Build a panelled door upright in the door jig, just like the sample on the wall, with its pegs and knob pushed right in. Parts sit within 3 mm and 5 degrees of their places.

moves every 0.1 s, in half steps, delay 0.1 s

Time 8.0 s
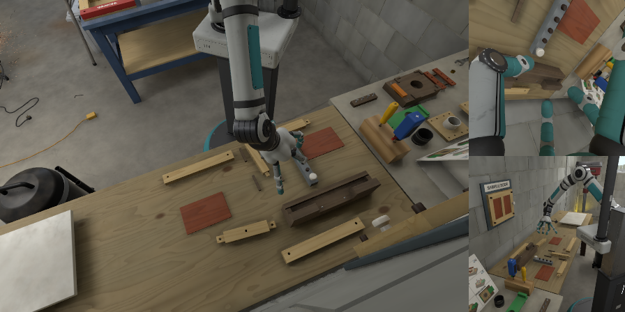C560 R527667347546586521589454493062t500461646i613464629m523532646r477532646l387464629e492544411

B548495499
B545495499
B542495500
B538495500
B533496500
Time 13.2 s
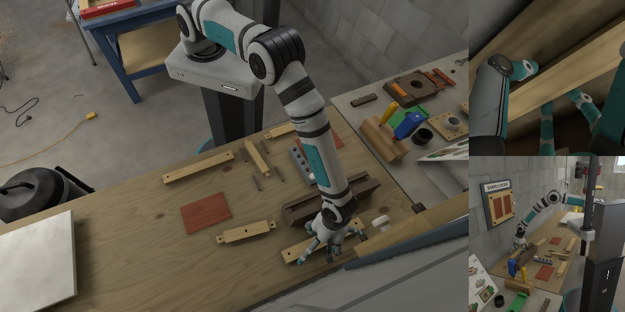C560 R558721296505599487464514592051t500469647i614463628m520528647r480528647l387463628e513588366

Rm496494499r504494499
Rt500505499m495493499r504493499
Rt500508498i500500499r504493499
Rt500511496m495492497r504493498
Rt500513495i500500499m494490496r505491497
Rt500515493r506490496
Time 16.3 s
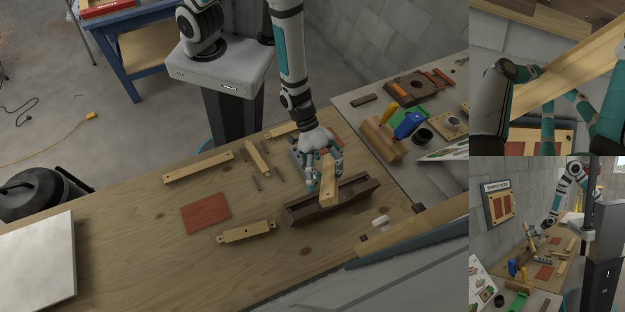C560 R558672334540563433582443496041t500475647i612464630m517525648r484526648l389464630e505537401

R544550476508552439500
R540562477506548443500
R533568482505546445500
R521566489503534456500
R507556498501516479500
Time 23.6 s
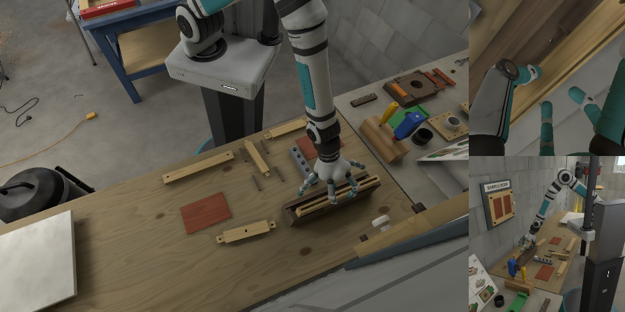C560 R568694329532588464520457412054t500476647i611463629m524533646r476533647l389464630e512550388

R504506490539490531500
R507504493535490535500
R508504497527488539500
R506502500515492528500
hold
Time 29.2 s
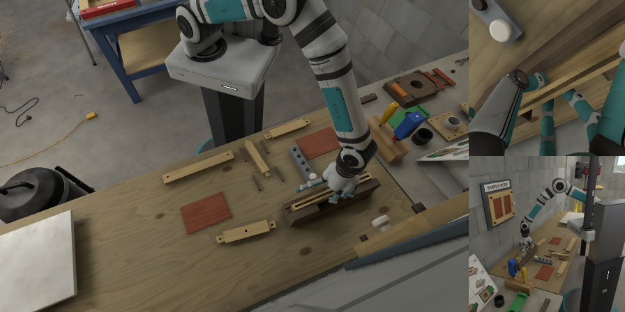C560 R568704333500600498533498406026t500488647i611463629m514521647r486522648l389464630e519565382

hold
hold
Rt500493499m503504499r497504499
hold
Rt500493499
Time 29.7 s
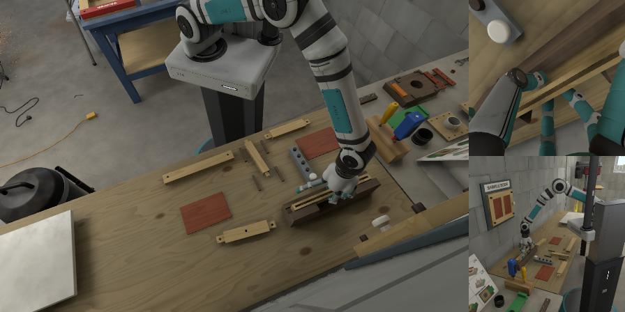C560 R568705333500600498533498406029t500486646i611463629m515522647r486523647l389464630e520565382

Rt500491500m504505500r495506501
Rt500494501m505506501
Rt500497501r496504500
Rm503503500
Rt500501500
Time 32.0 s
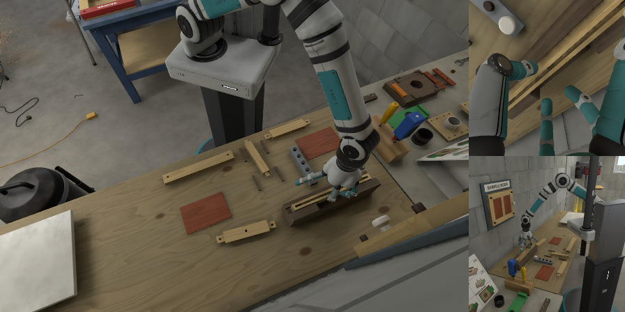C560 R564692331503600496515496401053t500466647i611464630m521528647r479528646l390464631e514555385

R435494470492590476500i501500499r498503500
R432492473495590476500
R430492473495590476500
R424492473495588476500
R408494469496586477500
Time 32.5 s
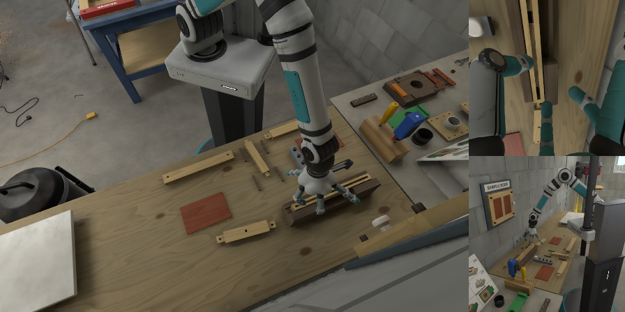C560 R547691322515597482435496424065t500460647i613464629m524532647r476533647l387463629e503548383

R393498466498582479500
R385506462501574484500
R387516460510568490500
R392526460517570491500
R400532464522578491500
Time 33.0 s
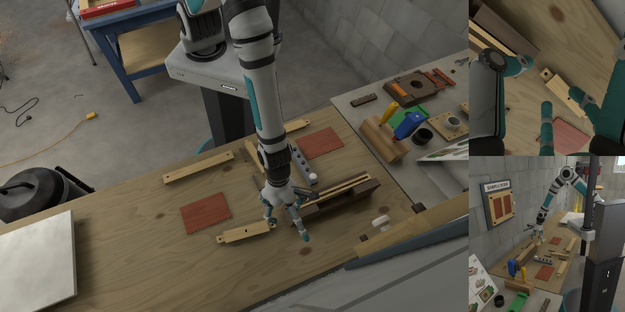C560 R519692312513595472401511489065t500460647i613464629m524533647r476533647l387463629e489546378

R414532469527584492500
R428530477528586490500
R437526483525588491500
R439526487524588492500
R439528490525588493500
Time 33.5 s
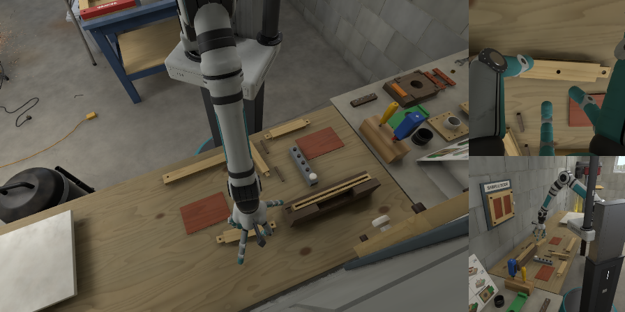C560 R497701304507599489426512566065t500460647i613464629m524532647r476533647l387463629e480555367

R445532492524584495500
R466540496515554498500
R490544499506520500500
R500528503
R502508504497500500500
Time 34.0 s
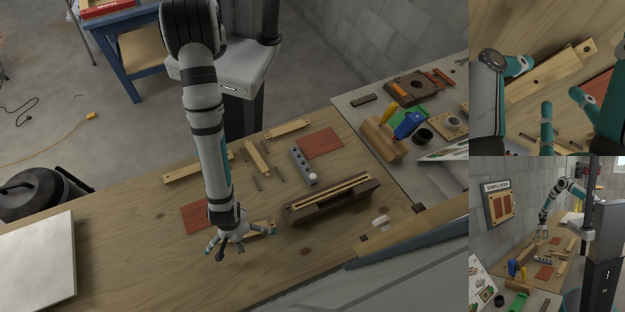C560 R485712302508600503476499597065t500460647i613464629m524532647r476533647l387463629e473566359

hold
hold
R499510501
R499522501
R499528501
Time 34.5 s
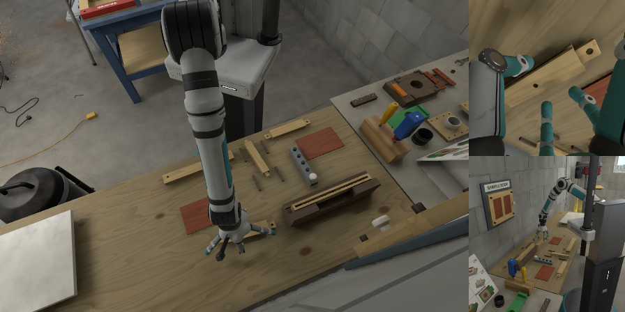C560 R486714302508600502476500597065t500460647i613464629m524532647r476533647l387463629e474568358

R499526501
R499520504
R499512504
hold
hold
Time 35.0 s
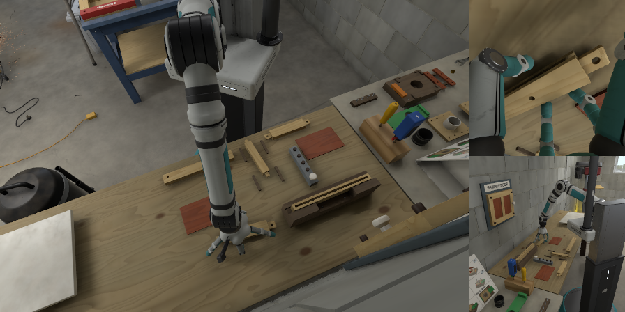C560 R486721302508600502476500597065t500460647i613464629m524532647r476533647l387463629e474573356

R499498501
hold
Rt500510500i500500499m495494501r504494501l497499496
R500498503t500511502
Rt500511501i499500500m495494500r505494500l498500498
Rt500511499m495494499r505493499l502501502
Rt500508499r504495499
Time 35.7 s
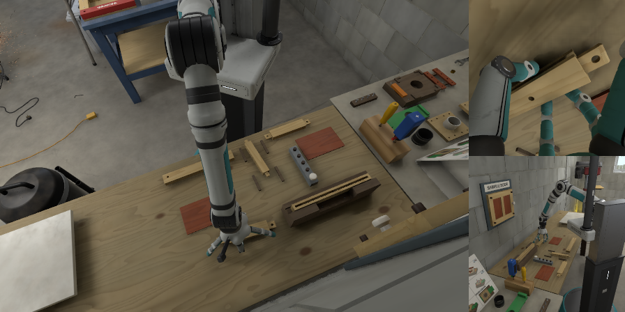C560 R486721302508600502476500597048t500471648i611464629m519527647r480528647l385463627e474573356

Rt500507498r503495499l503501502
Rt500509498m497495499r505493499
Rt500513496m497493498r505491498
Rt500516495m496490497r506490497
Rt500518493m495488496r506487495
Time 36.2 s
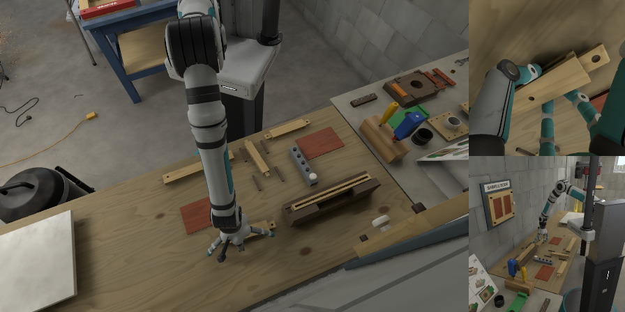C560 R486721302508600502476500597042t500475648i611464629m518526648r483526648l389464630e474573356

Rt500519491m495487495r505486495
Rt500519488m496486494r504486494
hold
R500494503
R500470503
R504442501499496499500
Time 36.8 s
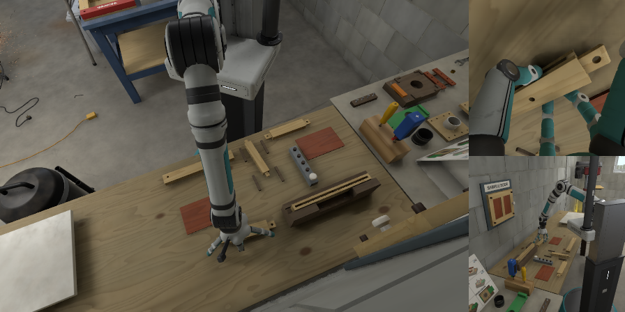C560 R486721302508600502476500597041t500476647i611464629m517525647r483526648l389464630e474572356

R521422495487480499500
R539416490474460498500
R551418490466448501500
R552426491462446503500
R555426491459450506500
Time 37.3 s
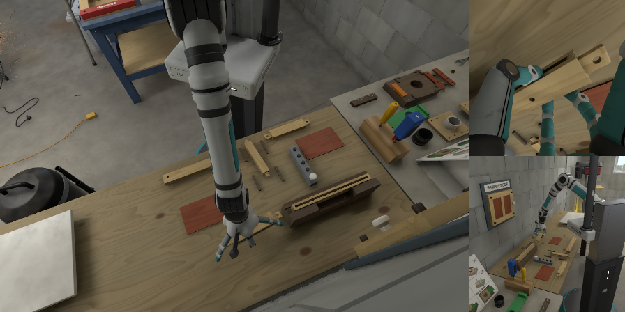C560 R494702299509599487451516586041t500477647i611464629m517526647r483526648l389464630e477556366

R556424489455458507500
R562422489451468506500
R566424490452476505500
R559434492458478504500
R545446496465480506500
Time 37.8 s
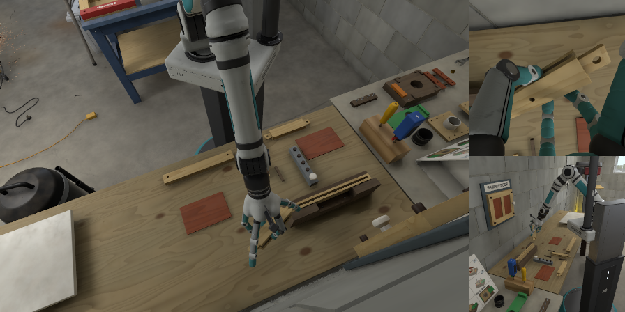C560 R511681295515586450423541549041t500477647i611464629m517526647r483526648l389464630e483542380

R531460499475482507500
R520472502482486508500
R510486501
R503494503497498500500
hold
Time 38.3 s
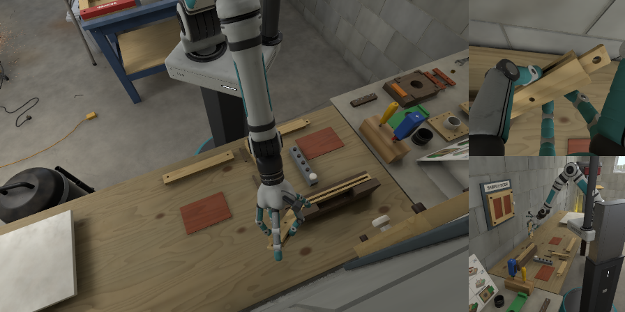C560 R519671293518574435415545528041t500477647i611464629m517526647r483526648l389464630e486539385

hold
hold
B496496500
B489489500
B480481500
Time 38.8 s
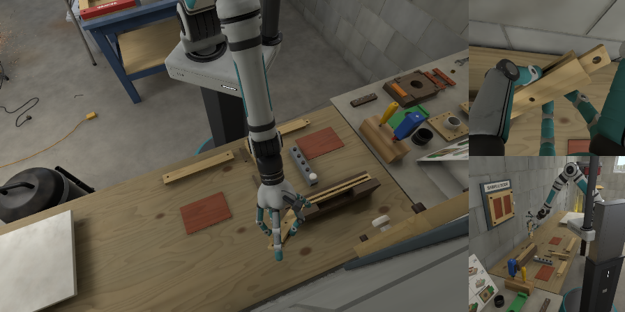C560 R519671293518574435415545527041t500477647i611464629m517526647r483526648l389464630e486539385

B472473500
B466466500
B461461500
B457458500
B456457499
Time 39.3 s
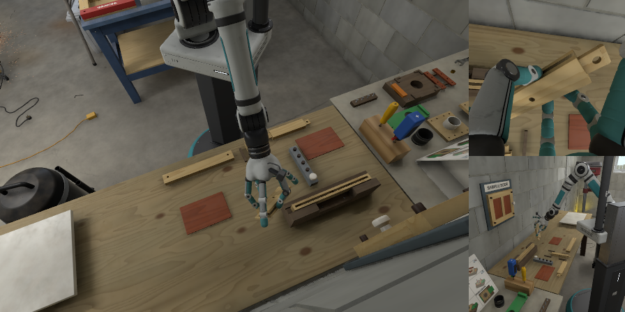C560 R512671312518574435415545527041t500477647i611464629m517526647r483526648l389464630e478538407

B456457499
B457458500
B460461500
B465466500
B472472500
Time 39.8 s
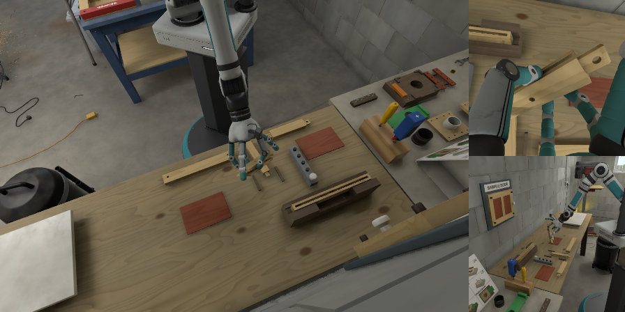C560 R499671346518574435415545528041t500477647i611464629m517526647r483526648l389464630e466539437

B479479500
B487487500
hold
hold
R503500494499498501500 B500500500
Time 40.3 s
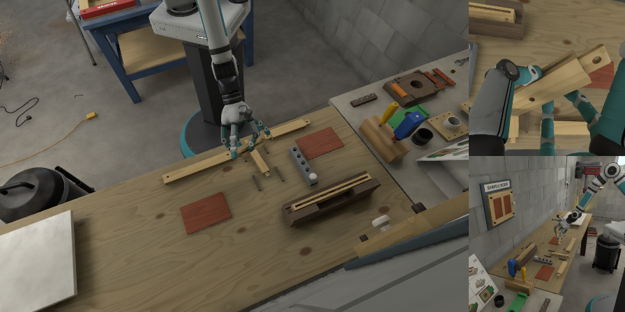C560 R494671360518574435415545528041t500477647i611464629m517526647r483526648l389464630e461539451

R516492482487492505500
R534482466476484508500
R556478446465478514500
R574476432455474519500
R581476431451474520500
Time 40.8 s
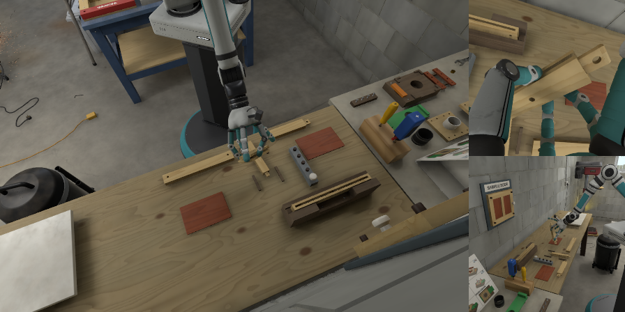C560 R502669351521564426410542511041t500477647i611464629m517526647r483526648l389464630e465543448

R581476431448474520500
R582482429447476522500
R582488432447478522500
R581496439447482522500
R573504448448486520500
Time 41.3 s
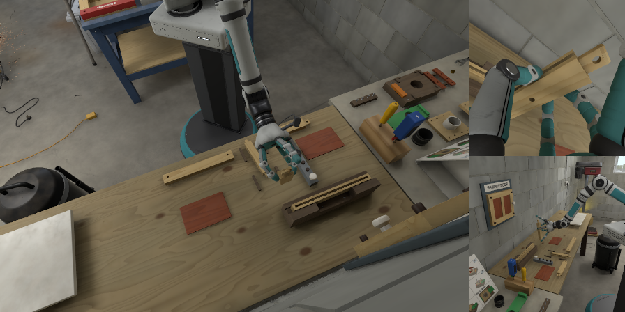C560 R525663330531530410405519474041t500477647i611464629m517526647r483526648l389464630e477561438

R547518470464490513500
R519526491482494505500
R504516501
hold
hold
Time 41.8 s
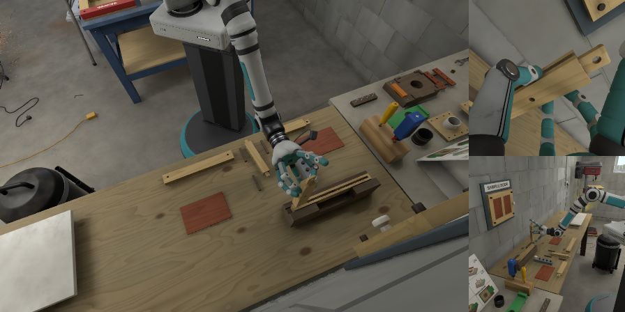C560 R537667322536508407407500464041t500477647i611464629m517526647r483526648l389464630e483579432

hold
R502502504500504500500
R504506507500508500500
R504504507497508500500
R502500507497506500500
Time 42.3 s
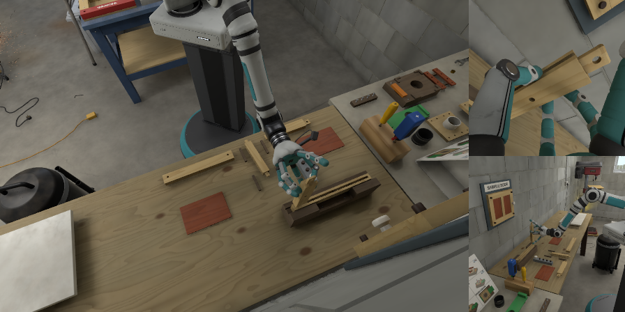C560 R537668322534508406406500465041t500477647i611464629m517526647r483526648l389464630e484580432

R499500504500504500500
hold
hold
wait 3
R499494504
hold
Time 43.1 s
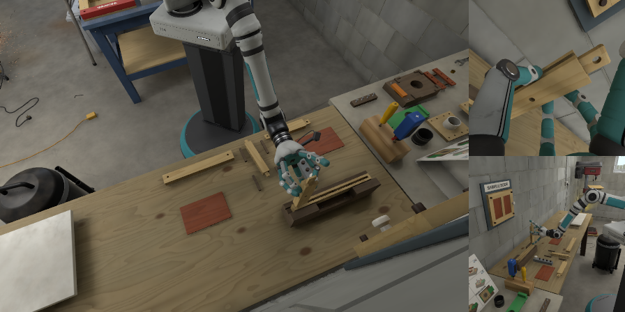C560 R538669323531508405405500469041t500477647i611464629m517526647r483526648l389464630e485581432

hold
hold
R500498503
R502500504499500499500
R500502503
R500504503
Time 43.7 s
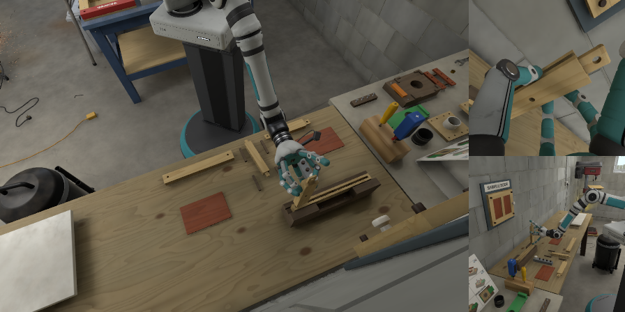C560 R538669323531507405405500469041t500477647i611464629m517526647r483526648l389464630e486581433

R499504501
R497506503
R497506503
R497506503
R499506501
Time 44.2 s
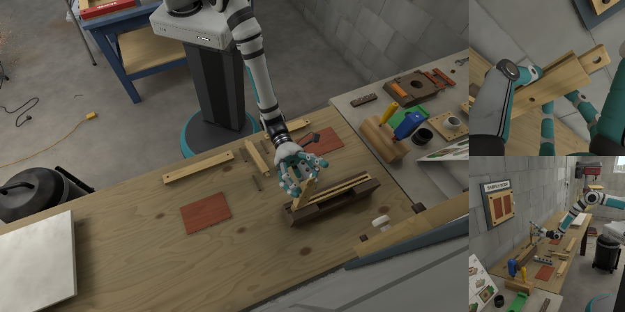C560 R538672323531507405405500469041t500477647i611464629m517526647r483526648l389464630e486583432

R500508503
hold
hold
hold
R497502503
R496510502
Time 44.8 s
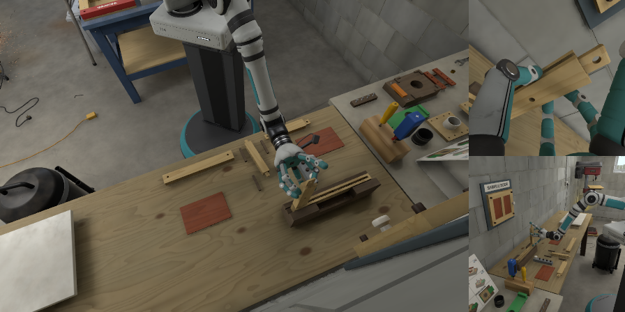C560 R538673323531507405405500469041t500477647i611464629m517526647r483526648l389464630e486585432

R496512502
R496510502500500497500
R497508503
R497504503
R500500503
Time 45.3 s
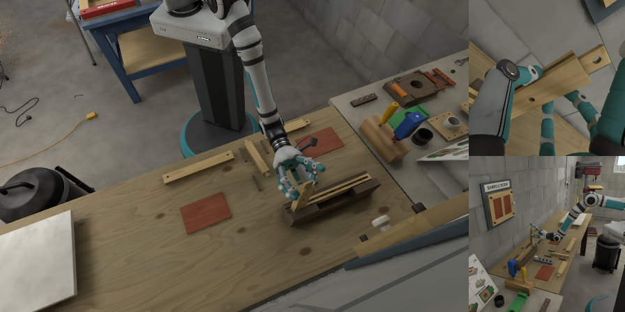C560 R537677323531507405405501469041t500477647i611464629m517526647r483526648l389464630e486588431

hold
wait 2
Rt500489500m505506500r495506500
Rt500492498m504505499r496505499
Rt500492497
Rt500493499m504507500r495507500
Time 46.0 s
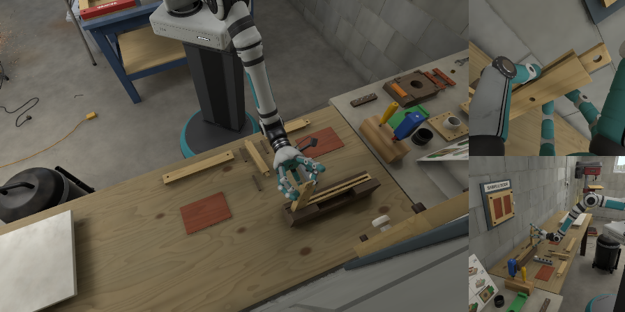C560 R537677323531507405405501469049t500471646i611464629m520528647r481529647l389464630e486588431

R497496503t500497501m503504500r497504500
Rt500499502m502502500r498502500
Rt500502502
Rr499499500
hold
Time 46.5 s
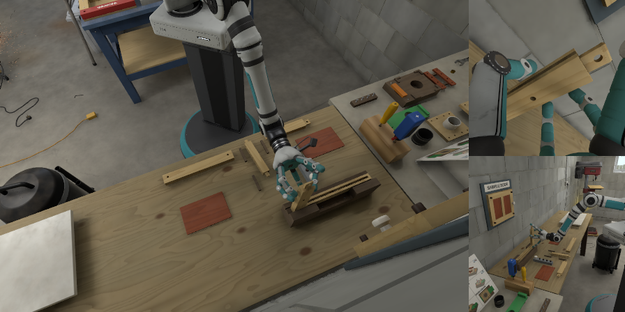C560 R537677323531507405405501469061t500467646i611464629m524533647r477534647l389464630e486588431

hold
hold
hold
R498496511
R495494520
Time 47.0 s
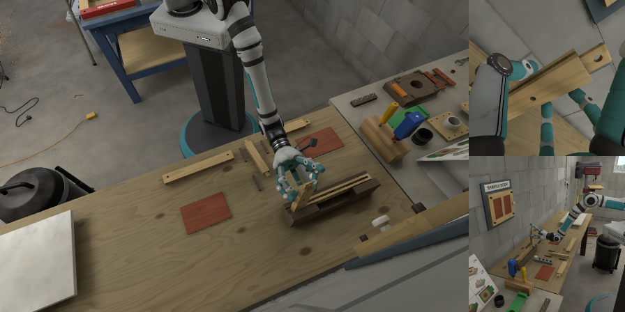C560 R537677323531507405405501469060t500468647i611464629m524533647r476533647l389464630e486588431

R491494527
R488494530
R490494532
R491494527
R495496517
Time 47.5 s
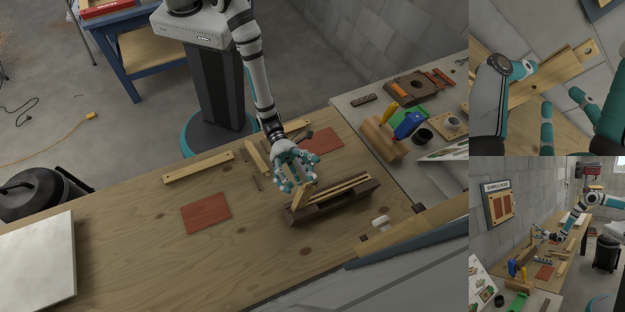C560 R535676330531507405405501469060t500468647i611464629m524533647r476533647l389464630e487584432

hold
hold
hold
R500504506512496505500t500497500i502500500m499498500r501498500l498499499
R502512510524490509500m497496500r503495500
R499518518534486513500t500498500i501500500m500499500r501499500
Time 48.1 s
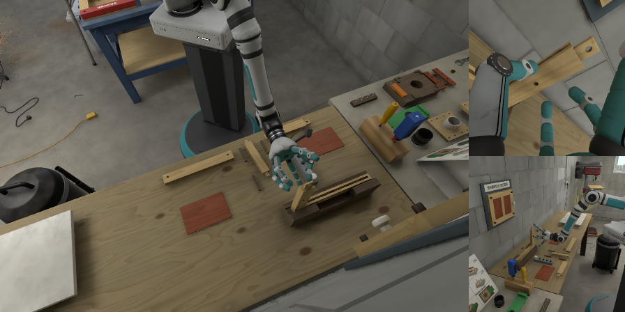C560 R535677331532511406405501468060t500467647i612464629m524533647r476533647l389464629e486581433

R493524529542484517500t500503499i498500502m499498499r502498499l501500501
R483526539545486520500t500499500i499500500m499498500r501498500l500500501
R475528545546486521500t500499500
R469530548546488521500i501500499
R462534550546492524500
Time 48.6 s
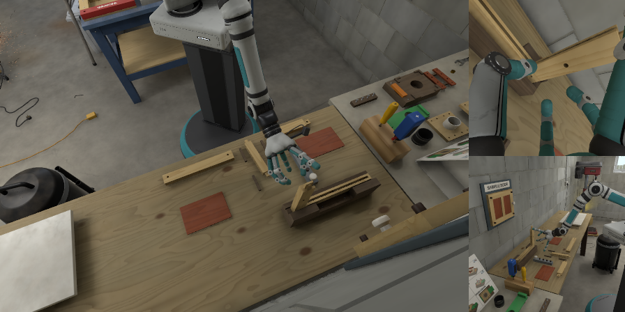C560 R532685340539550422410501456056t500465646i611464630m522529646r478529647l387463629e480567435

R462536550546496524500
R461538548546498524500
R462538547546500524500
R465536544543500524500
R470532541540502521500
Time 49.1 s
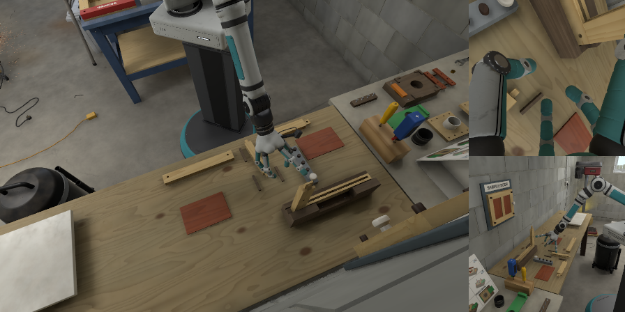C560 R521697354526584453412501453055t500465646i613463629m521529647r479529647l387463629e476562436

R475528539537502518500
R476522538536502517500
R476520538535502519500
R477520539535504519500
R479526538530504517500
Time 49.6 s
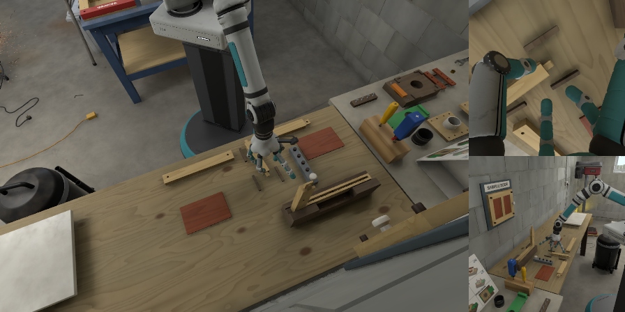C560 R514705365508599486411501455055t500465646i613463629m521529647r479528647l387463629e476566434

R485532525517502511500
R495534512506500503500
R499522504
hold
hold
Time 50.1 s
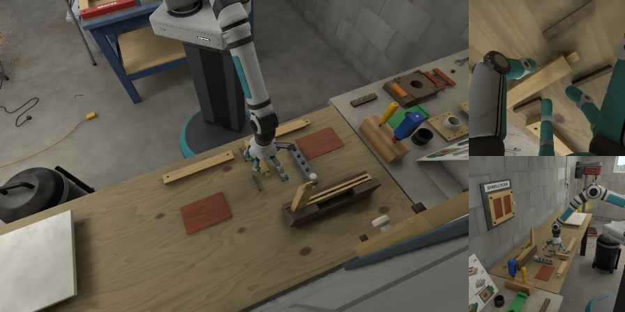C560 R510714371500600500410500456055t500465646i613463629m521529647r479528647l387463629e478574431

hold
R500508503
R500522503
R500528503
R499524501
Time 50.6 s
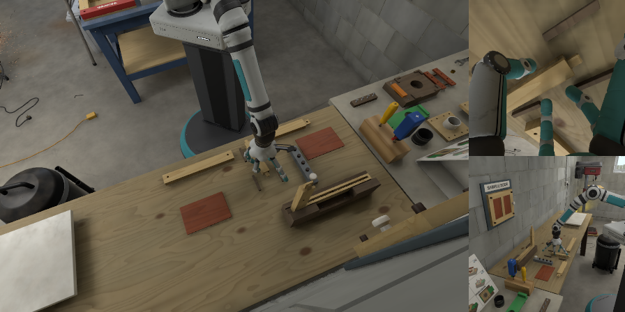C560 R510717371500600500410500456055t500465646i613463629m521529647r479528647l387463629e478576430

R499518501
R499512504
hold
R499500501
R499498501
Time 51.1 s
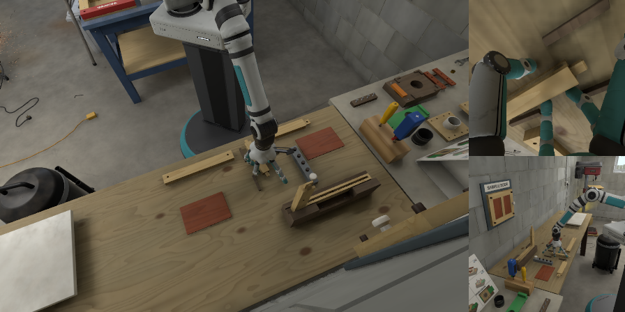C560 R510721371500600500410500456055t500465646i613463629m521529647r479528647l387463629e479580429

hold
Rt500509500i500500499m496495501r505494500l498499497
Rt500508502r504495501
Rt500508502i499500500m496495501r504495501l499500498
Rt500510501m495493500r505494500l502501501
Rt500511499m495494499r505494499l501501501
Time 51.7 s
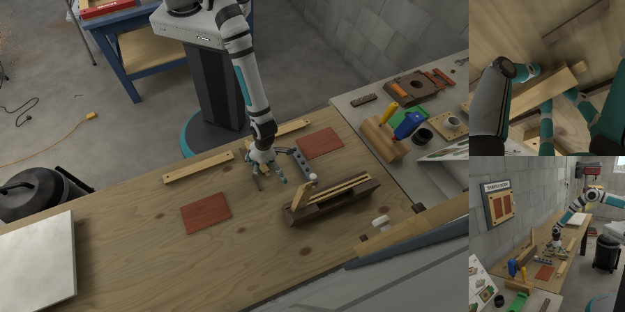C560 R510721371500600500410500456043t500472648i612464629m518525648r482524648l387463628e479580429

Rm496495499
Rt500508498m497496499r503495499
Rt500512495m497494497r504493497
Rt500515493m496491496r505490496
Rt500517491m495488495r505488494
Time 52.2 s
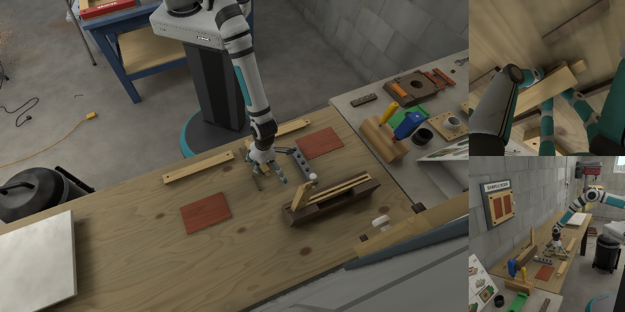C560 R510721371500600500410500456031t500480649i611464629m514521648r486521648l388464629e479580429

Rt500519490m496487495r505487494
Rt500520488m496486494r504486494
hold
R500494503
R500472503
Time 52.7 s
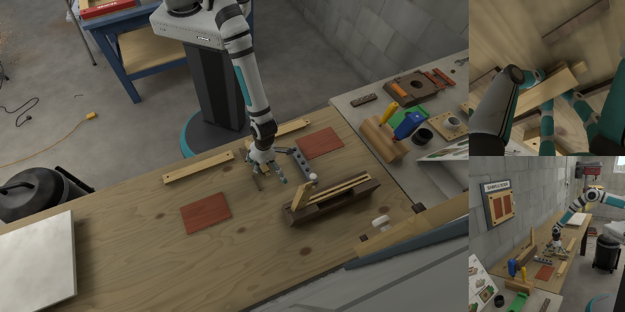C560 R510721371500600500410500456029t500482647i611464629m514521648r486521648l388464629e479580429

R503450500497500500500
R517440488487496493500
R535442478477492487500
R547450470470492483500
R553456467465492479500
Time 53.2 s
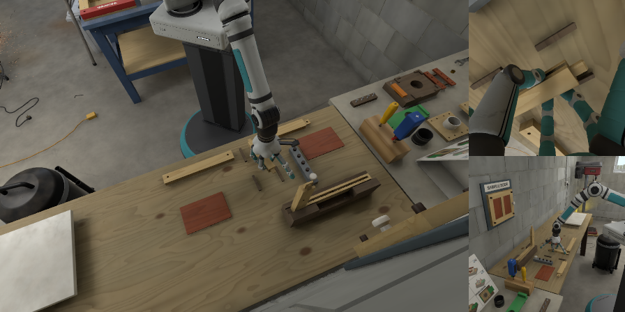C560 R516708366507599488412500453029t500482647i611464629m514521648r486521648l388464629e478570433

R553454467462490479500
R554448465460492479500
R566438461454492473500
R581426457448492471500
R586424457449494469500
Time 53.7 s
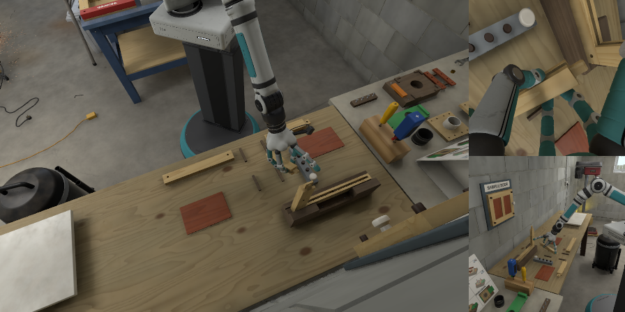C560 R534694354530583453416499446029t500482647i611464629m513521648r486521648l388464629e480563438

R586428457451498468500
R585434456451502468500
R579436453451506471500
R571442456452512472500
R562446462452516472500
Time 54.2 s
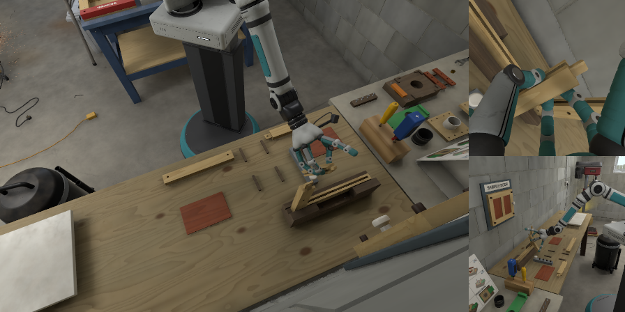C560 R558674340547542422415498448029t500482647i611464629m513521648r486521648l388464629e487567440

R548452471451520474500
R533462482454522476500
R517488494470518483500
R504512501484510491500
R499514504493504496500
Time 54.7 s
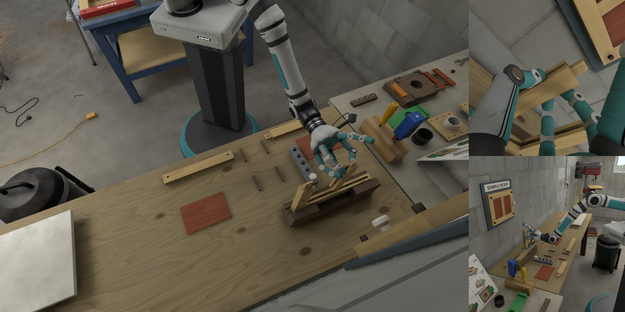C560 R568665334537503407407500463029t500482647i611464629m513521648r486521648l388464629e498584441

hold
R499498501
hold
hold
hold
R500502503499502499500
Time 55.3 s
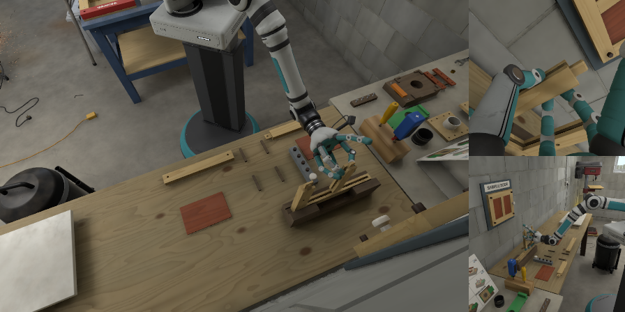C560 R568667334536501407407500464029t500482647i611464629m513521648r486521648l388464629e499588441

R502508504
hold
R499500504
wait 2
R497498503
R497500503
